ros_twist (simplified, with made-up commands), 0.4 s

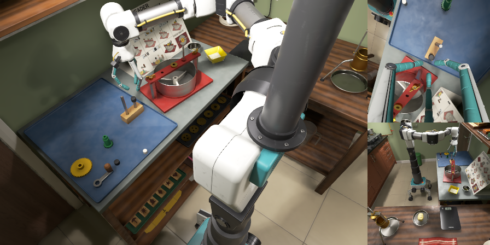R 590 -172 994, -1 0 -100, 100 -5 -1, 36, tips 0 -25 200, 21 12 200, -21 12 199. Base. Camera -73 263 1677, 43 -46 -78, -77 -63 -5

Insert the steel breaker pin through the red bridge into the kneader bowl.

twist: {linear: {x: 0.002, y: 0.018, z: -0.023}, angular: {x: 0.00, y: -0.01, z: 0.00}}
gripper: {position: 0.036}
thumb: {thumb_x: 0.000, thumb_y: 0.000, thumb_z: 0.000}
index: {index_x: 0.000, index_y: 0.000, index_z: 0.000}
middle: {middle_x: 0.000, middle_y: 0.000, middle_z: 0.000}
cmd_vel: {linear: {x: 0.000, y: 0.000}, angular: {z: 0.000}}
